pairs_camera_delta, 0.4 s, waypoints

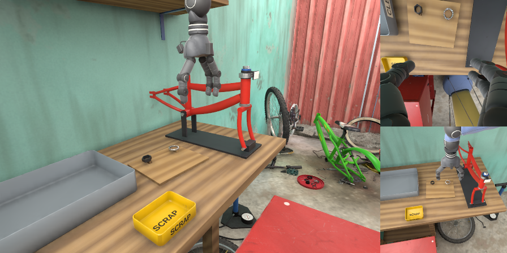R 31 -110 711, 3 95 32, 67 -26 69, 118, tips 0 -73 177, 15 67 178, -15 68 178. Base. Camera 1169, -4 -95 -32

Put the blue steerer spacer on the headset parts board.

position x=+70 y=-97 z=-6 rotation rx=-0.4 ry=-0.9 rz=-1.3 grip=-30 thumb thumb_x=+0 thumb_y=+13 thumb_z=+0 index index_x=+0 index_y=-20 index_z=-1 middle middle_x=+0 middle_y=-20 middle_z=+0 | base forward=+0 left=+0 turn_left=+0.0
